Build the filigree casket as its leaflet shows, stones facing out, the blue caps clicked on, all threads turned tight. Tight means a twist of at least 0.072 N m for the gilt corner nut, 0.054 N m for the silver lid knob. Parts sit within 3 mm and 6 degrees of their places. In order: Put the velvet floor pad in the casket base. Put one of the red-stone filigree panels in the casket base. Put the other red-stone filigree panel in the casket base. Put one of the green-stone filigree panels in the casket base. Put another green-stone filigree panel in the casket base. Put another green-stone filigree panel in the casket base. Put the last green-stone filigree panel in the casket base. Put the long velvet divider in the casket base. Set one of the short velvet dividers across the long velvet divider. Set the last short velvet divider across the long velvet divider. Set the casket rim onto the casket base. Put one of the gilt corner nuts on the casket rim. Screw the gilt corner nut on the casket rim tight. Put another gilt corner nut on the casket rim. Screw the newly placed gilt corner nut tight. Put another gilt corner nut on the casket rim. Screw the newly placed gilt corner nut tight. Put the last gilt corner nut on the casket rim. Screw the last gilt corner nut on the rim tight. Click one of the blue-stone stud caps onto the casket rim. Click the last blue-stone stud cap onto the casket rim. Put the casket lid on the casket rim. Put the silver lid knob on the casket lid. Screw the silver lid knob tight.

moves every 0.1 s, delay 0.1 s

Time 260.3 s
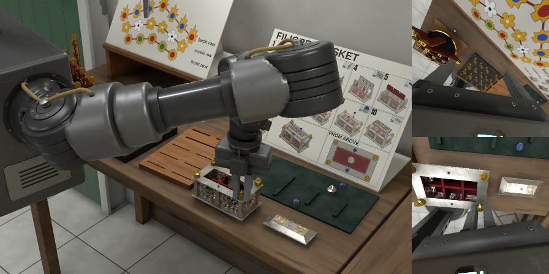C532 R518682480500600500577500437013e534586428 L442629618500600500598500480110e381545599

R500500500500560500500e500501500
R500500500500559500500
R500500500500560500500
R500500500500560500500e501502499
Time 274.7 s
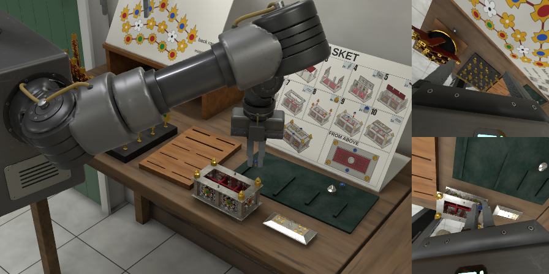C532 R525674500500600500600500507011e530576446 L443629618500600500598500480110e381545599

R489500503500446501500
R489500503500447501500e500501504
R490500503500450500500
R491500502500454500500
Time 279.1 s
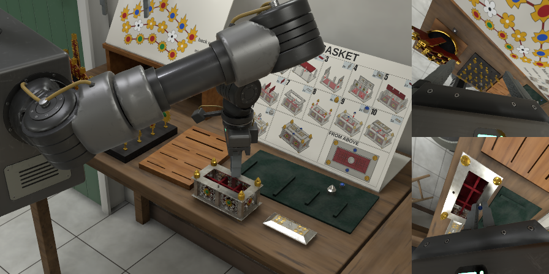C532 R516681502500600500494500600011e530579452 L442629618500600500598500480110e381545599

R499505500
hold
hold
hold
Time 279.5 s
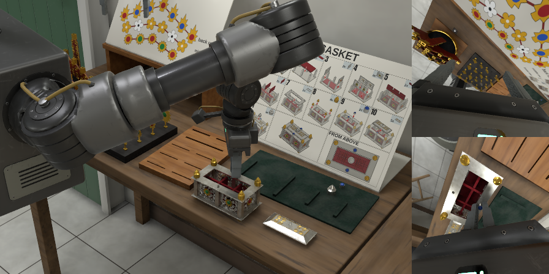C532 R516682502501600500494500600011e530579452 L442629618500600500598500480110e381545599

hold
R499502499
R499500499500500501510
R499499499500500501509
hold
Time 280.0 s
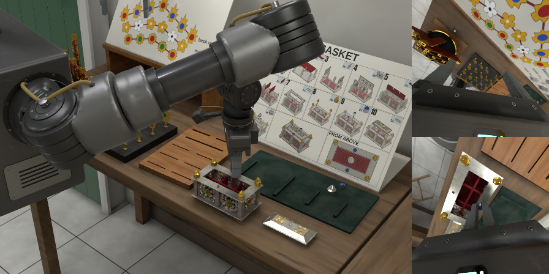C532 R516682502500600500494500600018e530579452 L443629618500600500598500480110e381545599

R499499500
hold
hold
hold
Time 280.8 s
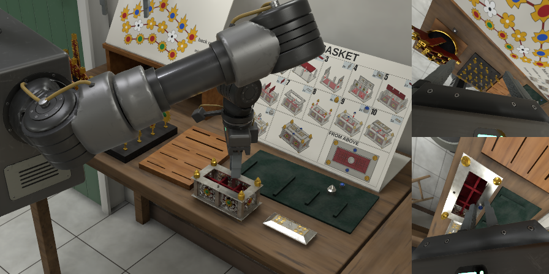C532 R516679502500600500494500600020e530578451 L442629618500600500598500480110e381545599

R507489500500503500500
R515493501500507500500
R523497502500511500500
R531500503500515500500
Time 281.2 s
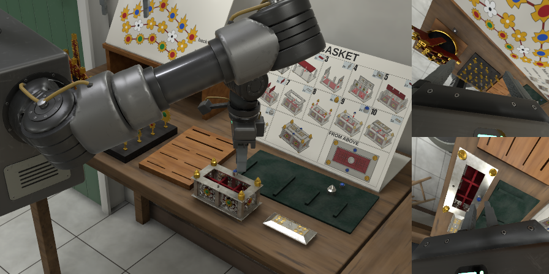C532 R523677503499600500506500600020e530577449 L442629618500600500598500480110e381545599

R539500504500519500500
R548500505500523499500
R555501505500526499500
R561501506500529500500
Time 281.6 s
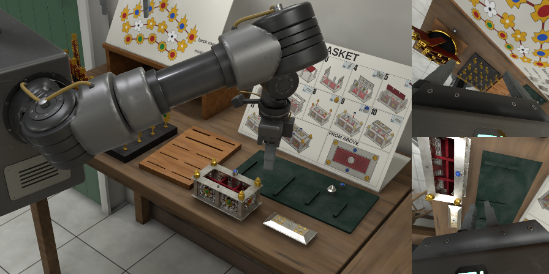C532 R544677505499600500540500591020e531581449 L442629618500600500598500480110e381545599

R564500507500530500500
R560500506500528499500
R552501505500525499500
R544505504500521499500
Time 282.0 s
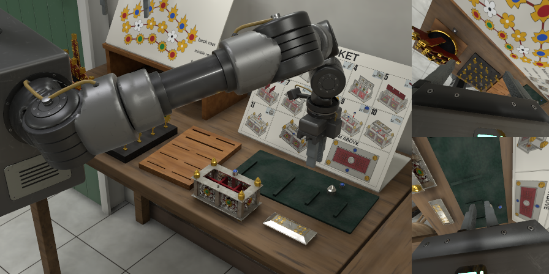C532 R566677507499600500570501571020e531588459 L443629618500600500598500480110e381545599

R536511504500517499500
R527521504500513499500
R519527503500509499500
R511524501500505499500
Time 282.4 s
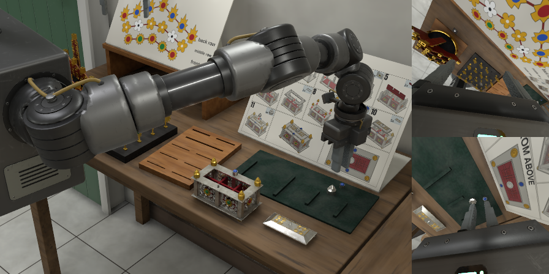C532 R578685508499600500583501555020e529600471 L442629618500600500598500480110e381545599

R505517501
R501508500
hold
hold
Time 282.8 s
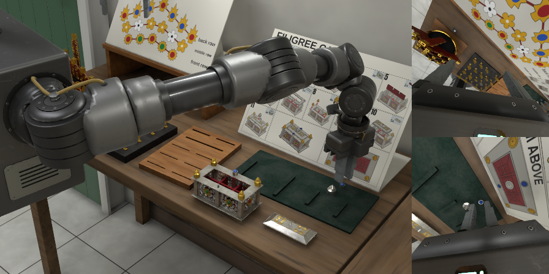C532 R580689508500600500584500554020e528604473 L442629618500600500598500480110e381545599

hold
hold
R500500500
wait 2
R501504501
R501508501
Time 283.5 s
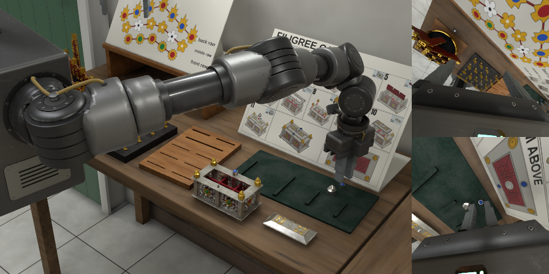C532 R580690508500600500584500554020e528604473 L442629618500600500598500480110e381545599

R500511501
R500511500
R500510500
R500509500
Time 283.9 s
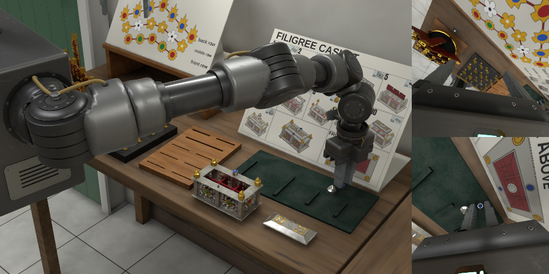C532 R580694509500600500584500554020e528608474 L442629618500600500598500480110e381545599

hold
hold
R500500500
R500500500500500500480
hold
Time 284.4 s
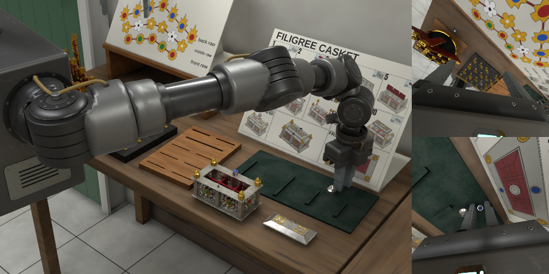C532 R580696509500600500584500554020e528609475 L442629618500600500598500480110e381545599

hold
hold
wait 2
R500495500
R499488500
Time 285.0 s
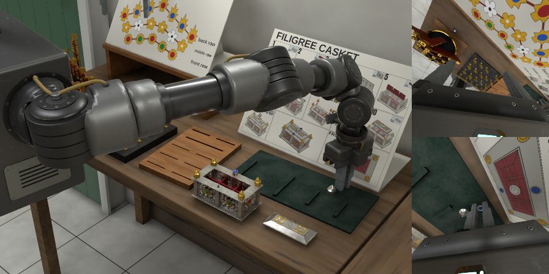C532 R580695509500600500584500554011e528608475 L442629618500600500598500480110e381545599

R495477499
R490468497
R483462495
R475463493
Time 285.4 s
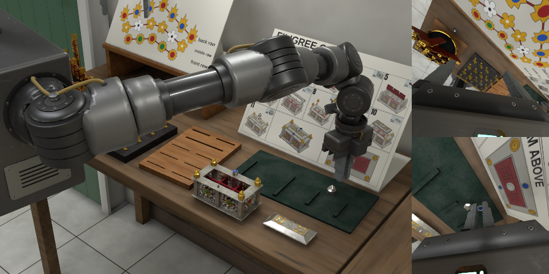C532 R576683508500600500584500554011e530596467 L442629618500600500598500480110e381545599

R467470492
R461481490
R453491488
R446497486
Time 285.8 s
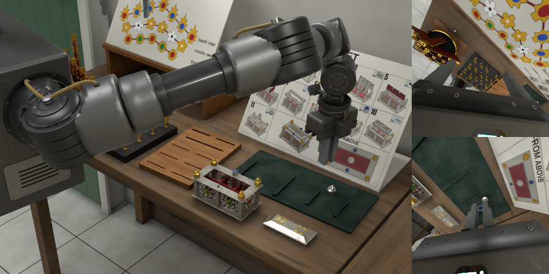C532 R560674504501600500584499554011e532586451 L442629618500600500598500480110e381545599

R440500485
R437500484
R438500484
R440501485e500497489
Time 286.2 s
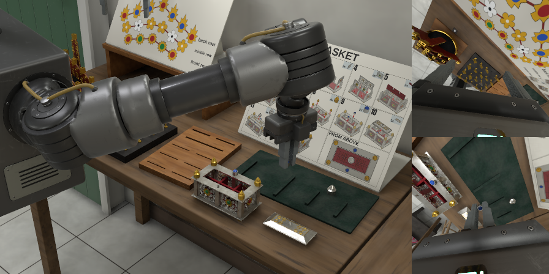C532 R538674498501600501584499554011e534584439 L442629618500600500598500480110e381545599

R445501486e498495498
R452501489
R460501490
R467502492
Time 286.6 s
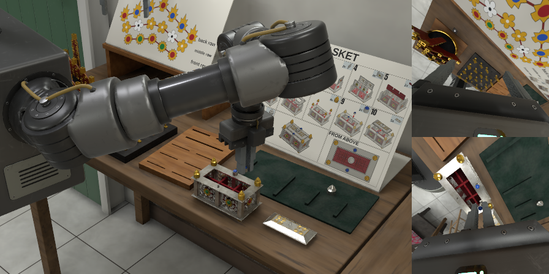C532 R516674493501600501584499554011e533583438 L442629618500600500598500480110e381545599

R475503494
R482505496
R490506498
R496506499
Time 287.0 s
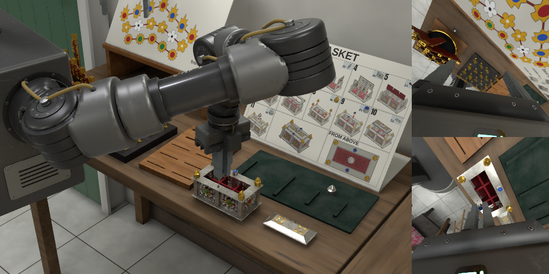C532 R506675490500600500584500554011e533583441 L442629618500600500598500480110e381545600

hold
hold
hold
hold
hold
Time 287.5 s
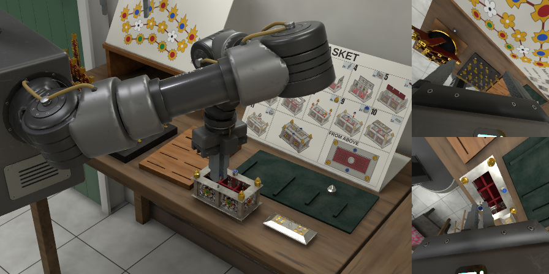C532 R506676490500600500584500554011e533584441 L442629618500600500598500480110e381545599

hold
R500501499
R500503499
R500504499
R500504499
R500505499
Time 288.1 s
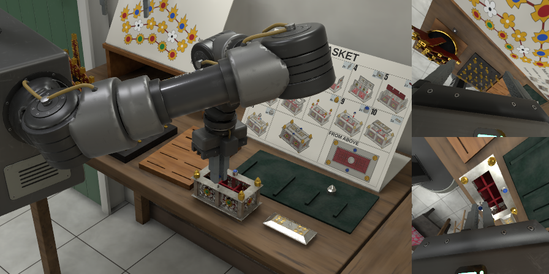C532 R506677490500600500584500554011e534585441 L442629618500600500598500480110e381545599

R499505500
R499505500
R500505500
R500505500
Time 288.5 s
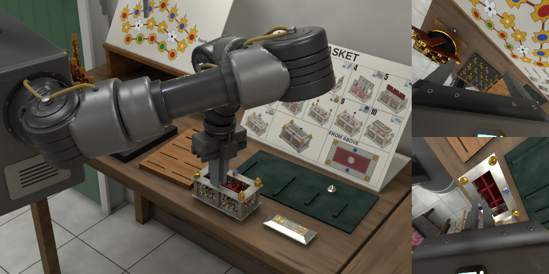C532 R506680490500600500584500554011e534587442 L442629618500600500598500480110e381545599

R500504500
R500503500
hold
hold
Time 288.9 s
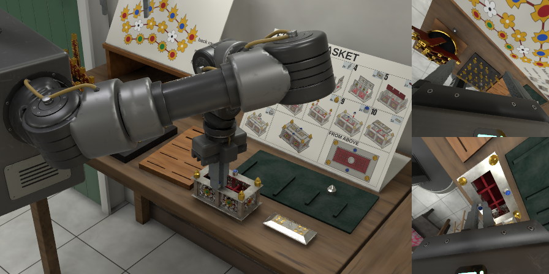C532 R506681490500600500584500554011e534588442 L442629618500600500598500480110e381545599

hold
R500502500
R500504500
R500505500
R500506500
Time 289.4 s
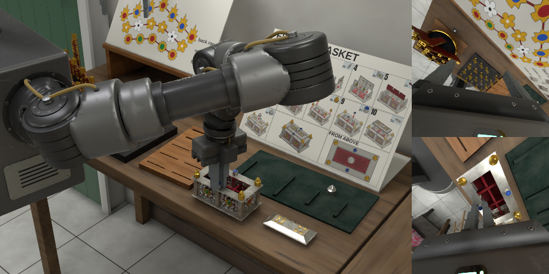C532 R506682490500600500584500554011e535588442 L442628618500600500598500480110e381545600

hold
hold
hold
hold
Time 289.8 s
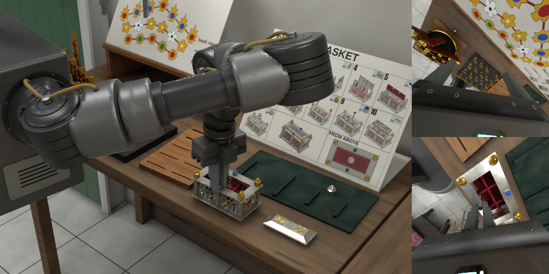C532 R506682490500600500584500554011e535589442 L442629618500600500598500480110e381545600

R500503500
R500501500500500500510
R500500500500500500509
hold
hold
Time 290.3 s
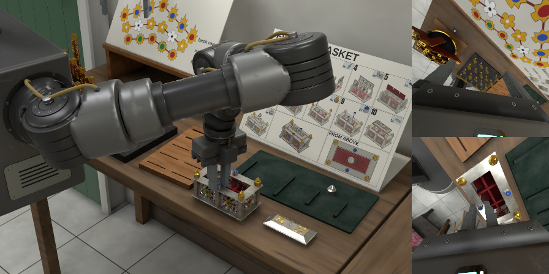C532 R506682490500600500584500554020e534588442 L442628618500600500598500480110e381545599

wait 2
R500496500
R500491499500500500497
R502484498
R505481497499499500500e496483492
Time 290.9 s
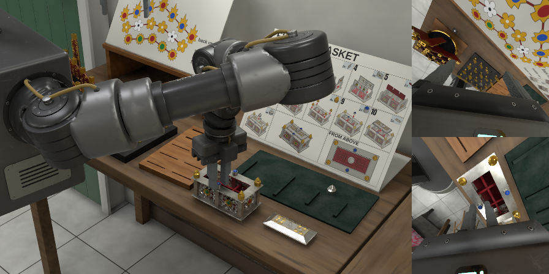C532 R506678489500600500584500554020e534586441 L442629618500600500598500480110e381545599

R510485495499497500500
R516491492500496500500
R524496488500495500500
R530499485500493500500
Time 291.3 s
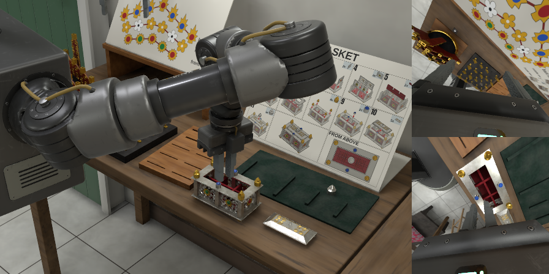C532 R511674487500600500582500558017e533583433 L442629618500600500598500480110e381545599

R537501482500491500500
R541500480500490500500
R541501479500490500500e498503473
R539502481500490499500
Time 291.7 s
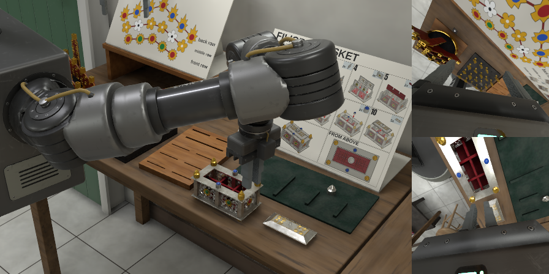C532 R530674478499600500572501569017e533585421 L442629618500600500598500480110e381545599

R534509484500491499500
R527517486500493500500
R521525490500495500500
R515529493500497499500
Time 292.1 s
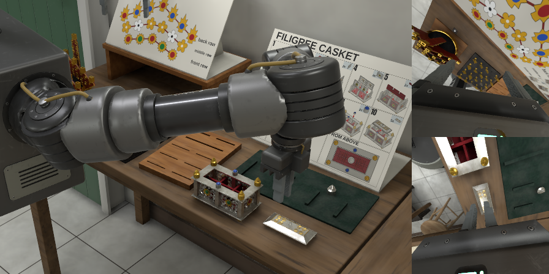C532 R541679472499600500565500576017e534590416 L442629618500600500598500480110e381545599

R508524496500498499500
R503515498
R500507499
hold
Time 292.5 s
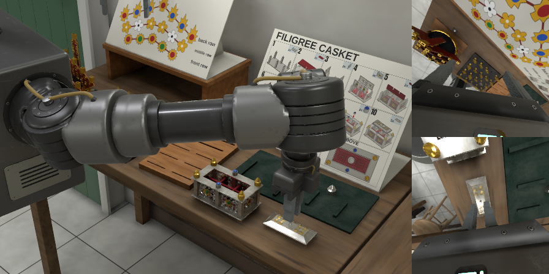C532 R544688471500600500562500578017e535595416 L442629618500600500598500480110e381545599

hold
hold
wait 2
R500502501
R500506502
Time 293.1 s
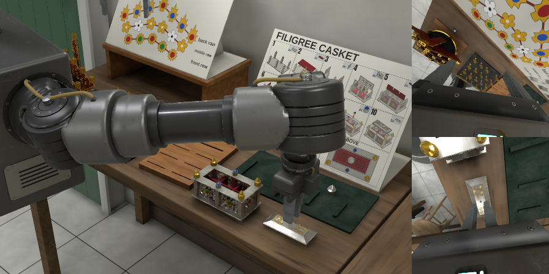C532 R544688471500600500563500578017e535595416 L442629618500600500598500480110e381545599

R500508502
R500509501
R500508501
R500507500
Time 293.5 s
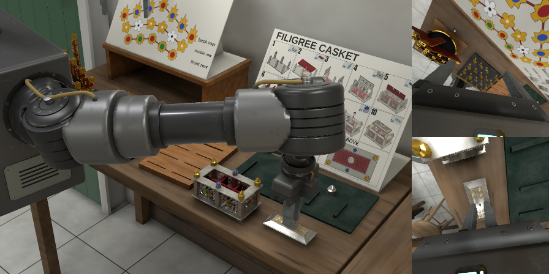C532 R544692472500600500563500578017e535597417 L442629618500600500598500480110e381545599

hold
hold
R500500500
R499500500500500500483
hold
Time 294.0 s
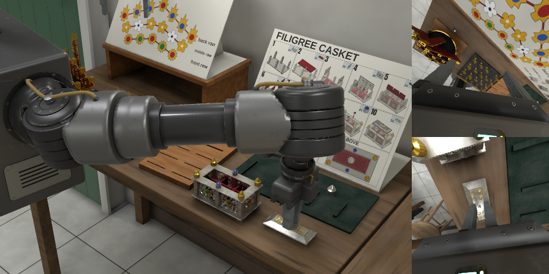C532 R544693472500600500563500578017e535597417 L442629618500600500598500480110e381545599

R500500500
hold
hold
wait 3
R500495500
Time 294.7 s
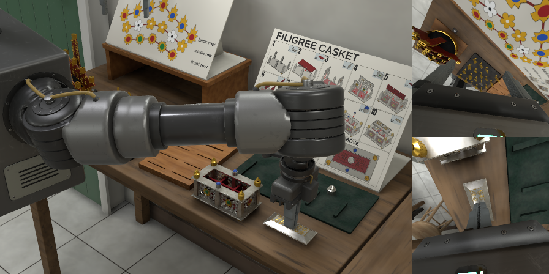C532 R544693472500600500563500578004e535597417 L442629618500600500598500480110e381545599

R499489500
R498478502
R496468503e496480500
R491461507e495474502
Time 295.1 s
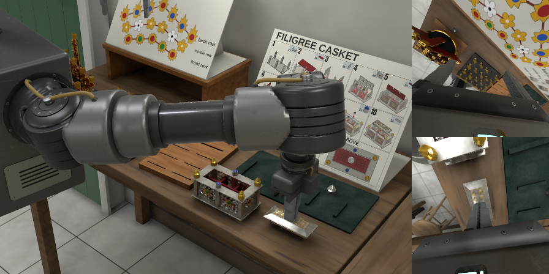C532 R543684472500600500563500578004e534592416 L443629618500600500598500480110e381545599

R485461511
R479466515
R474474519e495474518
R468486523e496477525
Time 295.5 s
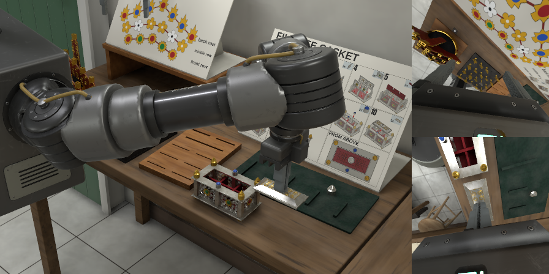C532 R535670478500600500563500578004e532582421 L442628618500600500598500480110e381545599

R464493527
R463498528
R465500526
R470500521
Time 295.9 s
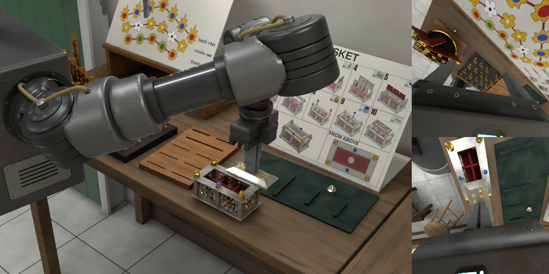C532 R518669491500600500563500578004e532578434 L442629618500600500598500480110e381545600

R476500517
R482502513
R487504510
R493505505
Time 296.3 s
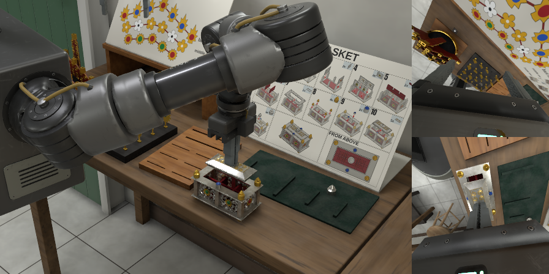C532 R511670496500600500563500578004e531578442 L442629618500600500598500480110e381545600

R497504502
R499502500
hold
hold
R500500500
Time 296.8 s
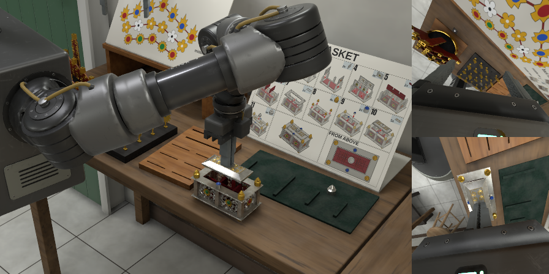C532 R511671496500600500563500578004e531578443 L442629618500600500598500480110e381545600

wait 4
R500500500500500499500
R500500499501500497500
R499500499502500496500e499496499
R499500499503500495500
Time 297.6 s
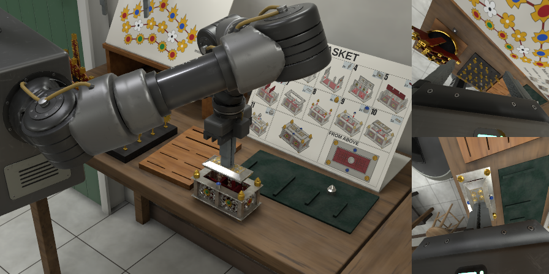C532 R511671496503600502563497578004e531578444 L442629618500600500598500480110e381545600

R499500499503500495500
R500500499503500495500
R500501499502500496500
R500503499
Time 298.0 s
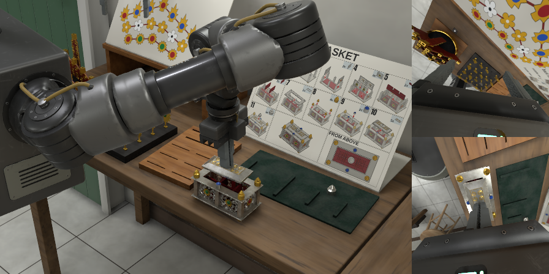C532 R510672496510599506562489578004e531577444 L442629618500600500598500480110e381545599

R500504500
R500505500
R500505500
R500505500
